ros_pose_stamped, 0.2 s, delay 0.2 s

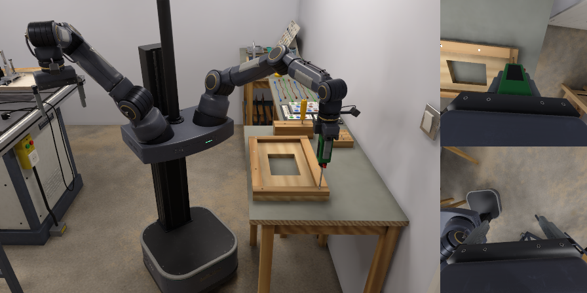R 204 -485 400, 0 0 -100, 0 -100 0, 110. L 653 236 205, 1 1 -100, 83 -56 1, 42. Base. Camera 1305 -619 810, -73 47 -49, 56 83 -2
right_pose: {position: {x: 0.2040, y: -0.4850, z: 0.4003}, orientation: {x: -1.000, y: 0.000, z: 0.000, w: 0.000}}
right_gripper: {position: 0.1100}
left_pose: {position: {x: 0.6527, y: 0.2361, z: 0.2052}, orientation: {x: 0.884, y: 0.467, z: 0.007, w: 0.000}}
left_gripper: {position: 0.0418}
base: {forward: 0.0000, left: 0.0000, turn_left: 0.000}

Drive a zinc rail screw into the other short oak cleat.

right_pose: {position: {x: 0.2046, y: -0.4848, z: 0.4010}, orientation: {x: -1.000, y: 0.000, z: 0.001, w: 0.000}}
left_pose: {position: {x: 0.6517, y: 0.2357, z: 0.1881}, orientation: {x: 0.886, y: 0.464, z: 0.001, w: 0.000}}
left_gripper: {position: 0.0319}
base: {forward: 0.0002, left: -0.0001, turn_left: 0.000}
